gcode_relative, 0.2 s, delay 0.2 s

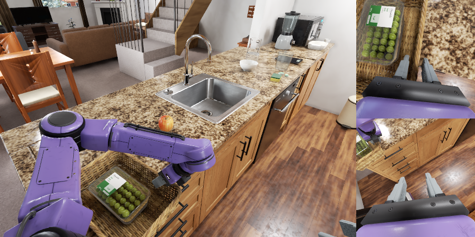R 455 -38 1115, 29 65 -70, 91 -41 0, 51. L 377 390 976, -19 56 -81, 98 10 -16, 35. Camera 114 61 1508, 60 57 -56, 69 -72 0

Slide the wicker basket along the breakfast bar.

T2 G91 G1 X0.0 Y0.0 Z0.0 A0.0 B0.0 C0.0 S0.0
